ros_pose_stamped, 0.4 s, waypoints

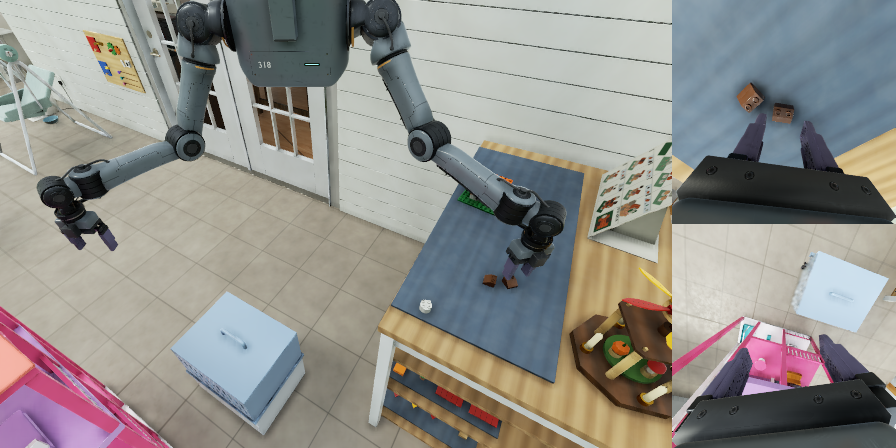R 415 -602 947, 0 0 -100, 0 100 0, 94. L 449 653 926, -1 0 -100, -26 97 0, 49. Base. Camera 1065 198 1698, -71 -6 -70, -6 100 -2
right_pose: {position: {x: 0.4152, y: -0.6016, z: 0.9468}, orientation: {x: 0.000, y: 1.000, z: 0.000, w: 0.000}}
right_gripper: {position: 0.0940}
left_pose: {position: {x: 0.4490, y: 0.6532, z: 0.9260}, orientation: {x: 0.132, y: -0.991, z: -0.001, w: 0.003}}
left_gripper: {position: 0.0485}
base: {forward: 0.0000, left: 0.0000, turn_left: 0.000}

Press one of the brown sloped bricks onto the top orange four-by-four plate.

right_pose: {position: {x: 0.4151, y: -0.6017, z: 0.9465}, orientation: {x: 0.000, y: 1.000, z: 0.000, w: 0.000}}
left_pose: {position: {x: 0.4538, y: 0.6533, z: 0.9208}, orientation: {x: 0.133, y: -0.991, z: -0.002, w: 0.000}}
base: {forward: -0.0002, left: 0.0002, turn_left: 0.000}
